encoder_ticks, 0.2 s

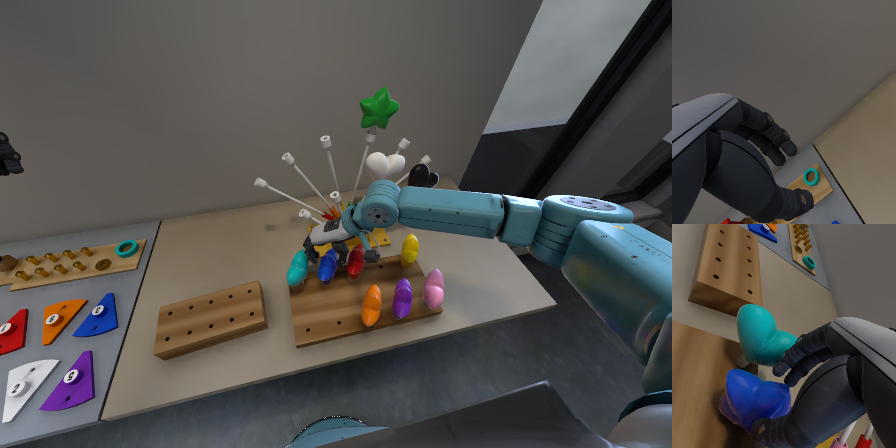R joints 66 37 -82 97 68 -46 -3, 471 -77 111, 0 0 -100, 47 88 0, 45, tips 15 17 124, 24 77 125, 6 77 125. L joints 86 68 -51 108 74 -91 34, 488 360 421, 0 -1 -100, -100 0 0, 36, tips 15 -22 125, 24 -72 125, 6 -73 125. Torso joints 372. Base. Head -13 48. Camera 124 -18 627, 65 -15 -74, -23 -97 0
2794,2472,1116,3156,2819,1520,2016,45,15,17,124,24,77,125,6,77,125,3029,2818,1469,3275,2891,1017,2439,36,15,-22,125,24,-72,125,6,-73,125,372,0,0,2048,1900,2593

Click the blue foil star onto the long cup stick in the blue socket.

2787,2471,1114,3151,2813,1527,2014,45,15,17,124,24,77,125,6,78,125,3029,2819,1469,3275,2891,1017,2440,35,15,-22,125,24,-72,125,6,-73,125,372,0,0,2048,1900,2593
